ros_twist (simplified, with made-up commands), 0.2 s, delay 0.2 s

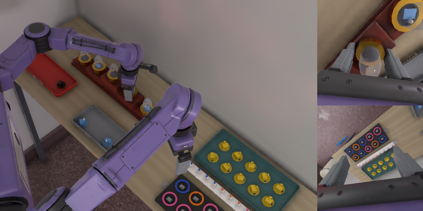R 520 -212 415, 0 0 -100, 0 100 0, 94. L 559 283 72, 0 0 -100, -49 -87 0, 63. Base. Camera 260 -685 1323, 24 55 -80, 94 -35 5

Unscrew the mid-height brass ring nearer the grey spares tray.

right_twist: {linear: {x: 0.000, y: 0.000, z: 0.000}, angular: {x: 0.00, y: 0.00, z: 0.00}}
right_gripper: {position: 0.094}
left_twist: {linear: {x: 0.000, y: 0.000, z: 0.000}, angular: {x: 0.00, y: 0.00, z: 0.00}}
left_gripper: {position: 0.045}
cmd_vel: {linear: {x: 0.000, y: 0.000}, angular: {z: 0.00}}
